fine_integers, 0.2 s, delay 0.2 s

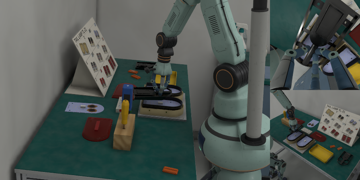R 259 -230 121, 3 1 -100, 15 -99 0, 11, tips 0 -23 149, 7 5 146, -6 5 146. Base. Camera 246 1487 871, 7 -91 -40, -99 -10 6
25930,-22977,12062,-31298,-2325,-477,1053,0,-2325,14897,700,484,14594,-606,527,14602,0,0,0

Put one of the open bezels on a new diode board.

20634,-25312,9981,-31444,-265,-370,0,0,-528,14123,175,-621,14032,-60,-604,14065,3,-3,0
